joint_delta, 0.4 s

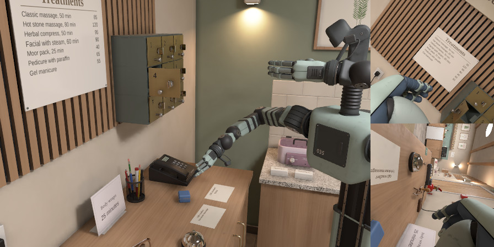R joints 125 106 38 123 10 6 -158, 472 -370 126, 73 -24 -64, 49 83 25, 55, tips 13 -7 104, 13 84 105, 5 37 62, -8 34 55. L joints 137 59 94 114 27 -11 42, 410 48 625, -8 -100 3, -100 9 4, 81, tips 13 10 103, 18 -89 104, 3 -89 105, -11 -90 102. Torso joints 800. Camera 1079 766 726, -42 -86 -28, -90 44 0

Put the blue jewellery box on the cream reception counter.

R495518547519546504513501t500500500i500502500m500500500r500500500
